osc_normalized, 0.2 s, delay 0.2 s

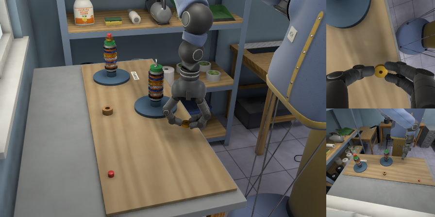R 531 70 59, 0 1 -100, -98 19 0, 21, tips 0 -25 158, 15 18 159, -15 21 160. Base. Camera 731 975 668, -11 -85 -51, -99 12 2

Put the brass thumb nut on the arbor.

[0.055, -0.142, 0.235, 0.010, -0.004, 0.234, 0.92, 0.000, 0.007, 0.000, 0.000, -0.007, 0.000, 0.000, -0.007, 0.000, 0.000, 0.000, 0.000]
